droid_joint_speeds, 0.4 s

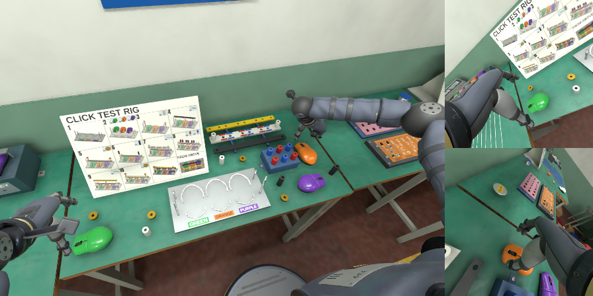R joints 95 27 -113 77 75 -99 139, 602 -257 68, 0 0 -100, 1 -100 0, 73, tips 15 3 124, 24 91 126, 6 91 125, -10 40 66, -22 39 60. L joints 102 107 -87 107 89 -68 2, 397 557 213, 0 0 -100, -100 -4 0, 96, tips 15 12 123, 23 -106 124, 6 -106 125, -10 -40 66, -21 -39 60. Torso joints 641. Base. Camera 144 279 742, 57 -21 -79, -29 -96 5

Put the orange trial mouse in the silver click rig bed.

[0.01, 0.10, 0.03, 0.32, 0.02, -0.10, 0.25, 0.24, 0.000, 0.000, 0.000, 0.000, 0.000, 0.000, 0.000, 0.000, 0.000, 0.000, 0.000, 0.000, 0.000, 0.000, 0.000, 0.00, 0.00, 0.00, 0.00, 0.00, 0.00, 0.00, 0.00, 0.000, 0.000, 0.000, 0.000, 0.000, 0.000, 0.000, 0.000, 0.000, 0.000, 0.000, 0.000, 0.000, 0.000, 0.000, 0.000, 0.000, 0.000, 0.000]
